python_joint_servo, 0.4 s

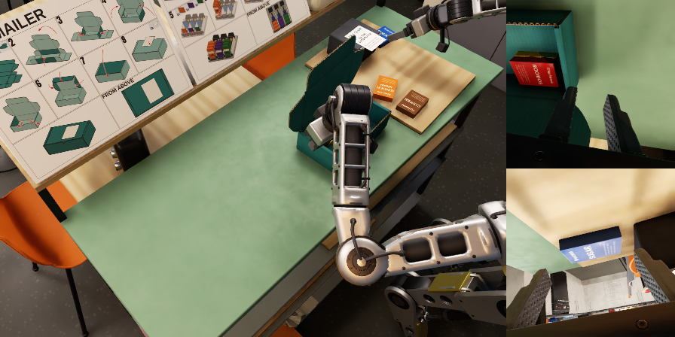R joints 107 64 -123 100 52 -45 67, 573 -375 78, 68 -12 -72, 18 98 0, 90. L joints 63 47 -43 109 71 -102 34, 481 214 152, 31 -14 -94, 27 96 -6, 30. Torso joints 384. Base. Camera 183 797 925, 38 -44 -81, -76 -65 0
right.servo_j([1.863, 1.118, -2.143, 1.749, 0.908, -0.789, 1.172])
right.gripper.move(0.090)
left.servo_j([1.105, 0.814, -0.752, 1.905, 1.235, -1.788, 0.594])
left.gripper.move(0.030)
torso.move(0.384)
base.move(0.000, 0.000, 0.000)

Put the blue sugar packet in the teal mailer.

right.servo_j([1.733, 0.998, -2.132, 1.541, 0.904, -0.665, 1.181])
right.gripper.move(0.094)
